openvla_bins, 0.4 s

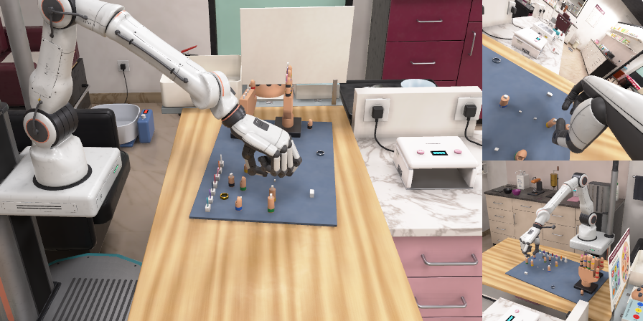R 84 45 1393, 10 86 49, 97 3 -25, 12, tips 25 43 155, 25 90 157, 9 62 105, -14 57 94, -30 55 84. Base. Camera 823, -2 -86 -50

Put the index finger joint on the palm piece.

128 130 128 128 127 127 22 128 128 128 128 128 128 128 128 128 128 128 128 128 128 128 128 128 128
